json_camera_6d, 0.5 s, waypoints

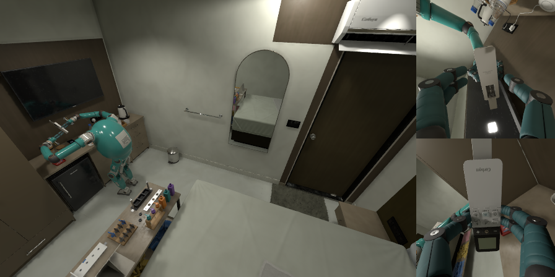R -1804 -133 2009, -25 67 -70, -73 34 59, 44, tips 0 -30 145, 12 31 146, -12 31 146. L -1788 -57 1965, 10 -67 73, -87 29 39, 66, tips 0 42 146, 12 -40 147, -12 -40 147. Base. Camera 1414, 2 -82 -57
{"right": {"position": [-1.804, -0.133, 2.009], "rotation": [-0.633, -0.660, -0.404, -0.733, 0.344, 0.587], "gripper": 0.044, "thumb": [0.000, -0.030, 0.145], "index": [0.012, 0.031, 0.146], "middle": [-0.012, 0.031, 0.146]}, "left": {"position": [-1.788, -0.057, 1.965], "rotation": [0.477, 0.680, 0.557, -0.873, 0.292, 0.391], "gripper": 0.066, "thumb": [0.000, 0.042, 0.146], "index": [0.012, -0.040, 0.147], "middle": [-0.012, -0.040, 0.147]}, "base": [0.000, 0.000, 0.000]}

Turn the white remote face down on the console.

{"right": {"position": [-1.806, -0.151, 2.000], "rotation": [-0.550, -0.734, -0.398, -0.817, 0.376, 0.437], "gripper": 0.029, "thumb": [0.000, -0.005, 0.137], "index": [0.012, 0.008, 0.140], "middle": [-0.012, 0.008, 0.140]}, "left": {"position": [-1.775, -0.060, 1.969], "rotation": [0.573, 0.506, 0.645, -0.819, 0.376, 0.433], "gripper": 0.066, "thumb": [0.000, 0.042, 0.146], "index": [0.012, -0.041, 0.147], "middle": [-0.012, -0.041, 0.147]}, "base": [0.000, 0.000, 0.000]}
